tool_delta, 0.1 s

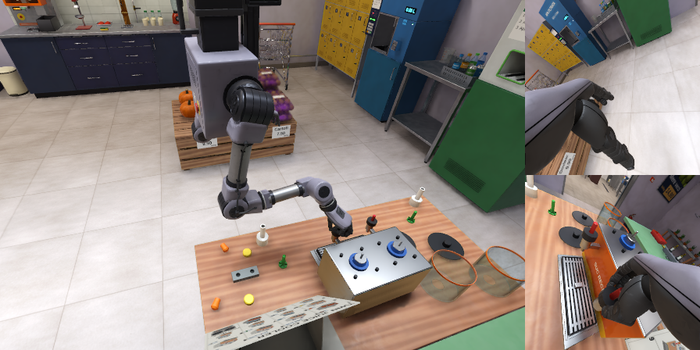R 328 839 670, 0 100 1, 91 0 -41, 31, tips 13 23 124, 22 69 126, 5 69 125, -12 42 56, -27 39 52. L 73 745 1314, 0 100 0, -65 0 -76, 96, tips 15 12 123, 26 -105 124, 5 -106 125, -16 -106 122, -40 -102 103. Base. Camera 1038, 2 64 77, 100 -3 0

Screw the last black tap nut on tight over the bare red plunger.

R499501500499499556485t506537486i498479493m500482493r500501500l500501499 L501500500500500500500 B500500500
